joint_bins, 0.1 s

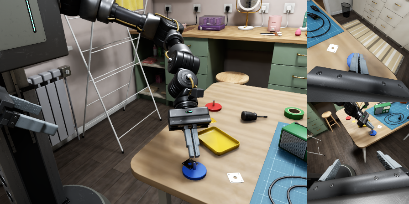R joints 60 45 -53 133 -65 -8 -91, 435 -91 221, 18 74 -64, 98 -22 2, 110. L joints 58 44 -81 92 -22 -11 -110, 640 176 57, 55 -58 -60, -72 -69 0, 3. Torso joints 729. Camera 903 -269 454, -60 68 -43, 77 64 -6

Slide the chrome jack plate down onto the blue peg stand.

128 128 128 128 128 128 128 255 124 129 129 136 132 111 135 88 128
